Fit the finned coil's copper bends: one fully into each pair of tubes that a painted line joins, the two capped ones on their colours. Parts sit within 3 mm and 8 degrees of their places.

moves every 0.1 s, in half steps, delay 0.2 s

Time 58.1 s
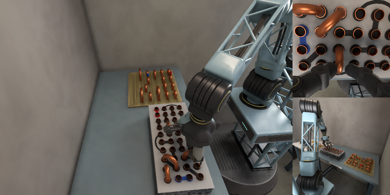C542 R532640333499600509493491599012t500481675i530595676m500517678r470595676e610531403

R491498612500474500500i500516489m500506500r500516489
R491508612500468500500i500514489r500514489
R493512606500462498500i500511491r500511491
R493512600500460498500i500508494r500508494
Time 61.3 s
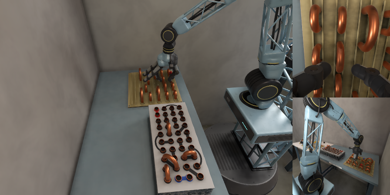C542 R521658463493600500400493493033t500471675i530625657m500528678r470625657e618526432

R500530500t500504500m500496500
R500534500
R500524500t500504500m500496500
Rt500504500m500496500
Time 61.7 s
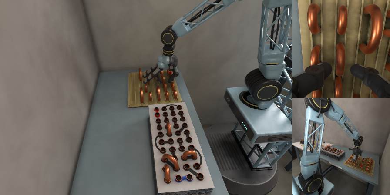C542 R521662463493600500400493493028t500474675i530625657m500524678r470625657e615527432

Rm500496500
R500500500t500504500m500496500
Rm500496500
Rt500503501m500496501
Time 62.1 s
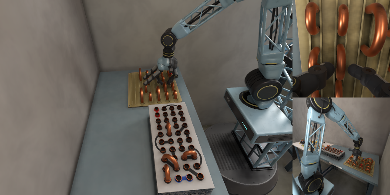C542 R521664463493600500400493493020t500477675i530625657m500521678r470625657e614527433

Rt500503501m500496501
Rt500504500m500495500
Rt500505500m500494499
Rt500503499m500494498
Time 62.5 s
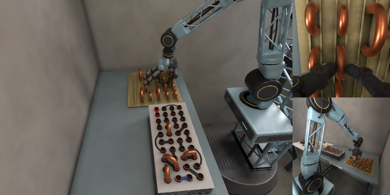C542 R521664463493600500400493493014t500480676i530625657m500517679r470625657e614527433

Rt500507497i500497503m500487495r500497503
R500498500t500512495i500493506m500480491r500493506
R500484500t500513494i500491508m500479490r500491508
R500466498t500514494i500492507m500478490r500492507
R501436488500498500500i500492506m500479491r500492506
R502416474t500513495i500492506r500492506
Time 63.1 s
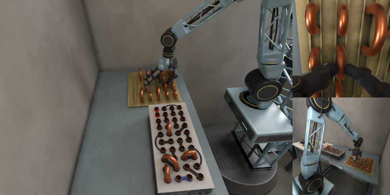C542 R521662463493600500400493493010t500482676i530618663m500515678r470618663e616527432

R504412446500496500500i500494504
R507424422500492500500i500494504r500495504
R509446402500488500500i500497502r500497502
R509462392500486500500i500497502
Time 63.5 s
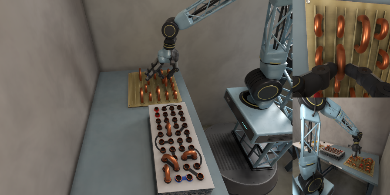C542 R521648457493600500401493492009t500482675i530610669m500515678r470611669e625525431

R508476386500484498500
R510482384498480498500
R510486384498480500500
R510484384498478500500
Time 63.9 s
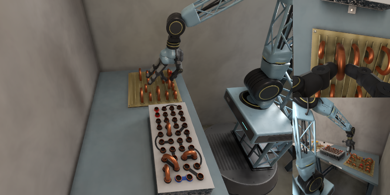C542 R523639436493600500402493482009t500482675i530606671m500515678r470607671e634524428

R510484384500478500500
R508484384498478500500
R510484384498478500500
R510484384498478500500
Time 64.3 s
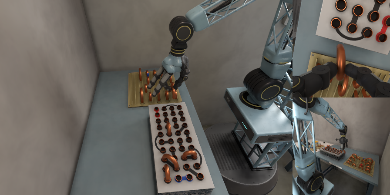C542 R525635409493600499406493466009t500482675i530606672m500515678r470607671e637523426

R510484384498480500500
R510484384498480500500
R510484384498478500500
R510484386500478500500
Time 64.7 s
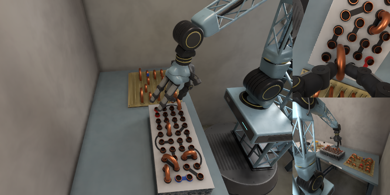C542 R527632388493600498412493453009t500482675i530606672m500515678r470607671e635524424

R510484386500478500500
R508484384498478500500
R510484384498478500500
R510484384498480500500
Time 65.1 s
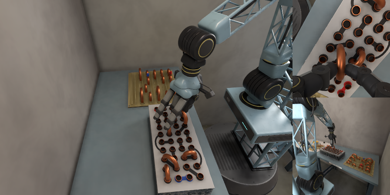C542 R530629362494600497421493439009t500482675i530606672m500515678r470607671e628525419

R510486384498482500500
R508490384498486500500
R509506388498488500500
R509524394498490500500
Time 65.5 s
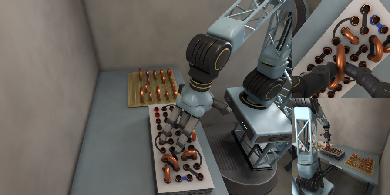C542 R532626341494600496429493430009t500482675i530606672m500515678r470607671e622526414

R507550422
R503564452500496502500
R501556480
R503536492
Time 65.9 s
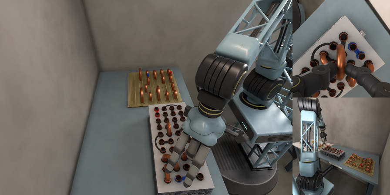C542 R533630320495600496434493425009t500482675i530606672m500515678r470607671e612530406

R502518502498500500500
R500506502
hold
hold
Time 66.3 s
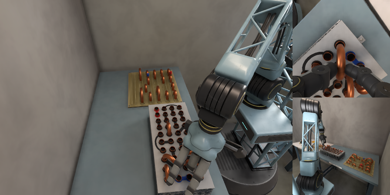C542 R534639317494600495435493424009t500482675i530606672m500515678r470607671e609531403

Rt500516493i500501499m500475488
R500502502t500524489m500463480
R500506500t500525488i500500499m500462478
R500510500i500497501m500462478
R500510500i500495503
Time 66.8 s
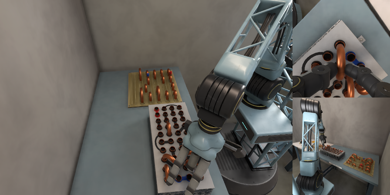C542 R534639317494600495435493424009t500482675i530606671m500514678r470607671e609531403

R500510500i500493504
R500510500
R500512500
R500512502
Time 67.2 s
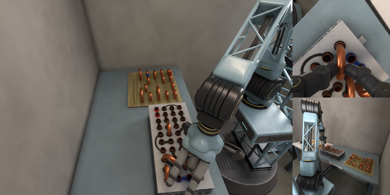C542 R534642317495600495435493424008t500483675i530600674m500514678r470607671e608531403

R500514502
R500514502
R500512500
hold
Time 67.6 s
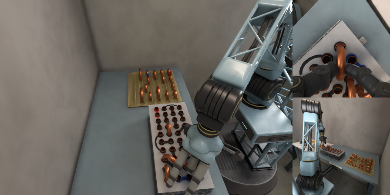C542 R534643317494600495435493424008t500483675i530598675m500515678r470607671e608531402

hold
R500504502t500513495m500479491
R500500502t500501500m500499500
R500498502t500499500m500501500
R498496500
R498484500t500499499
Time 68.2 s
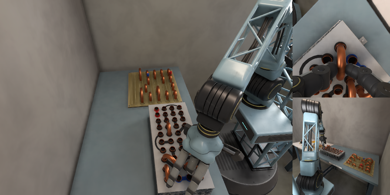C542 R534643317494600495435493424012t500482676i530598675m500517679r470607671e608531402

R498468504t500499499m500500499
R497446522500502500500t500495500i500502499m500504500r500501499
R493436546t500491500i500514492m500509500r500509494
R487450577500506500500t500490501i500516490m500510500r500510493
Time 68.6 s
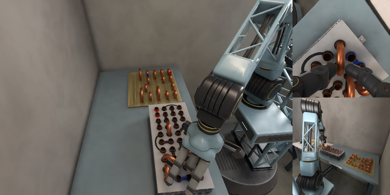C542 R533639318494600495435493424012t500481675i530598675m500516678r470607671e609531403

R483474601498510500500t500493501i500515490r500511492
R478498615500516500500i500512491r500509493
R478508617500518500500i500511491
R480512615500522502500t500499500i500509493r500505495
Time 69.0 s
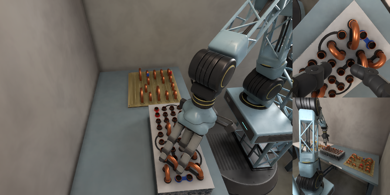C542 R530631334494600494431492428031t500472676i530614666m500526678r470618663e616528410

R480512615500524502500r500504496
R480512615500526502500r500505496
R478514613500524502500i500501499r500503497
R478512615500526502500r500505496
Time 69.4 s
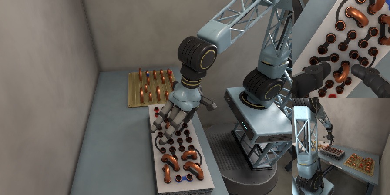C542 R526633358492600495421490440033t500471676i530624657m500527678r470620661e624525417

R480512615500526502500r500502498
R478512615500526500500
R480514617500524500500
R478514615500524502500
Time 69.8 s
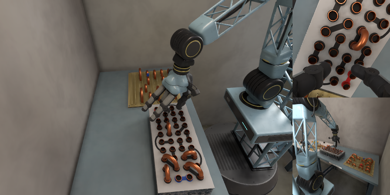C542 R522636381490599495411489455033t500470676i530623658m500527678r470624657e629524422

R480514615500524502500
R480512615500526502500
R478512615502526502500
R480512615502524502500
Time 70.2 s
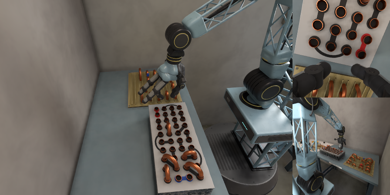C542 R517639405489599496405488471033t500470676i530623659m500527678r470625657e630524425

R480514613502520502500
R480520613500516502500
R479528607502514502500
R484540589502508502500
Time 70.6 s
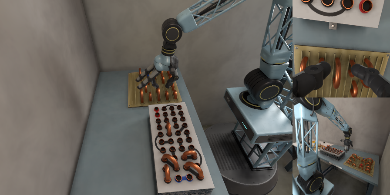C542 R512642431487599498402487488033t500470676i530623659m500527678r470625657e626525428

R490550565502504502500
R494548536
R497536512
R500518500
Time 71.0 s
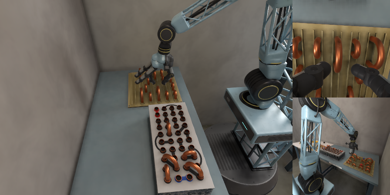C542 R510650445486599498401486492033t500470676i530623659m500527678r470625657e621526429

hold
hold
hold
R500514498t500504500m500497500
R500530498t500505500m500495500
